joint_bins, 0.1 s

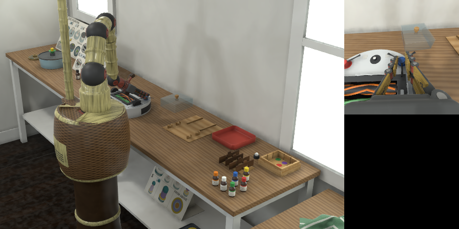R joints -52 37 43 86 -123 47 -13, 566 405 102, 82 4 -58, 5 -100 -1, 22. Torso joints 411. Base. Camera -1013 -2258 1400, 51 75 -42, 83 -56 0

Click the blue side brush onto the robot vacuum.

128 129 128 127 128 128 128 3 128 128 128 128
